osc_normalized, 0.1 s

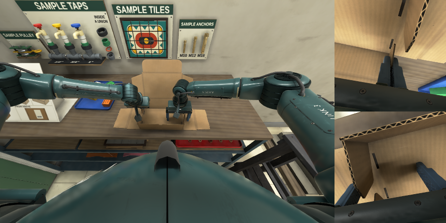R 475 -59 815, 0 0 -100, 2 100 0, 100. L 528 141 853, 49 -1 -87, 3 100 1, 3. Base. Head 0 50. Camera 102 1 1315, 65 0 -76, 0 -100 0

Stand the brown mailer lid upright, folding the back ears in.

[0.000, 0.000, 0.000, 0.000, 0.000, 0.000, -0.82, -0.011, -0.001, -0.017, -0.005, -0.013, -0.001, 1.00, 0.000, 0.000, 0.000, 0.000, 0.000]
